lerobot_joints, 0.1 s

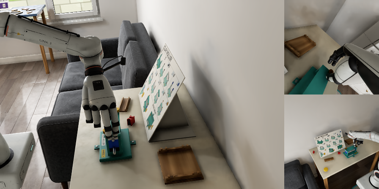R joints -6 3 113 -67 83 82, 539 -93 135, 0 -5 -100, 14 -99 5, 40, tips 16 32 177, 34 93 178, 9 93 178, -14 57 94, -30 55 85. Torso joints 394. Base. Camera 596 -1030 730, 6 89 -45, 99 -11 -8
{"j1.pos": -6.3, "j2.pos": 2.9, "j3.pos": 113.3, "j4.pos": -66.9, "j5.pos": 82.5, "j6.pos": 82.4, "grip.pos": 30, "thumb_x.pos": 16.4, "thumb_y.pos": 31.6, "thumb_z.pos": 177.4, "index_x.pos": 33.8, "index_y.pos": 93.0, "index_z.pos": 178.3, "middle_x.pos": 9.0, "middle_y.pos": 93.5, "middle_z.pos": 177.7, "ring_x.pos": -14.3, "ring_y.pos": 57.1, "ring_z.pos": 94.0, "little_x.pos": -30.1, "little_y.pos": 55.4, "little_z.pos": 84.8, "t1.pos": 393.9, "forward.pos": 0.0, "left.pos": 0.0, "turn_left.pos": 0.0}

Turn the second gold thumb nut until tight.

{"j1.pos": -3.5, "j2.pos": 3.4, "j3.pos": 112.8, "j4.pos": -66.5, "j5.pos": 80.2, "j6.pos": 81.5, "grip.pos": 25, "thumb_x.pos": 23.4, "thumb_y.pos": 37.7, "thumb_z.pos": 177.4, "index_x.pos": 33.8, "index_y.pos": 92.8, "index_z.pos": 178.3, "middle_x.pos": 9.0, "middle_y.pos": 93.1, "middle_z.pos": 177.7, "ring_x.pos": -14.4, "ring_y.pos": 56.6, "ring_z.pos": 94.1, "little_x.pos": -29.6, "little_y.pos": 55.4, "little_z.pos": 84.7, "t1.pos": 393.9, "forward.pos": -0.1, "left.pos": -0.1, "turn_left.pos": 0.0}
